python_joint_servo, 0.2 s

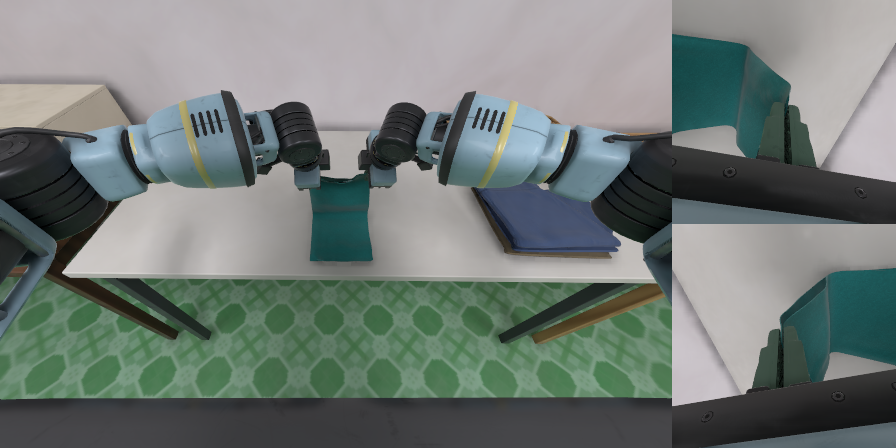R joints 118 24 -97 85 63 -63 -25, 669 -84 169, 54 11 -83, -83 -4 -55, 3. L joints 117 19 -94 86 59 -71 -15, 654 52 179, 56 -5 -83, 83 4 56, 3. Torso joints 405. Base. Head 0 50. Camera 191 0 545, 64 0 -77, 0 -100 0
right.servo_j([2.051, 0.416, -1.690, 1.480, 1.100, -1.100, -0.439])
right.gripper.move(0.003)
left.servo_j([2.036, 0.331, -1.642, 1.493, 1.026, -1.237, -0.270])
left.gripper.move(0.003)
torso.move(0.405)
base.move(0.000, 0.000, 0.000)
head.move(-0.002, 0.872)

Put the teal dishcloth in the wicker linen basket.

right.servo_j([2.032, 0.456, -1.707, 1.584, 0.989, -1.087, -0.335])
right.gripper.move(0.000)
left.servo_j([2.019, 0.361, -1.666, 1.595, 0.926, -1.239, -0.172])
left.gripper.move(0.005)
